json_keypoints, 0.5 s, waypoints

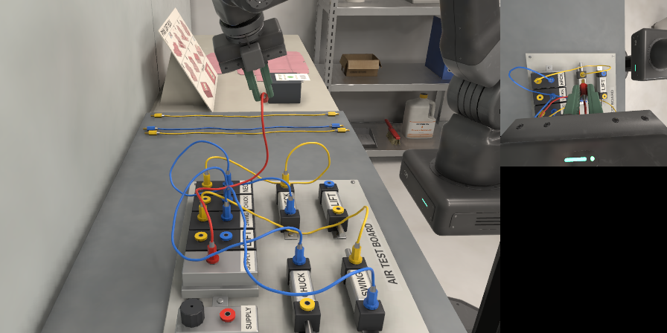R 530 106 258, -25 -31 -92, -96 -3 27, 12. Base. Camera 571 898 524, -2 -88 -47, -100 2 0
{"arm": {"points": [559.9, 143.4, 368.4, 545.4, 106.4, 254.0, 514.2, 105.4, 262.9]}, "base": [0.0, 0.0, 0.000]}

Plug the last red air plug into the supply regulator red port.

{"arm": {"points": [603.8, 285.7, 369.3, 583.2, 299.9, 251.5, 565.0, 291.3, 255.4]}, "base": [-0.2, -0.1, 0.000]}
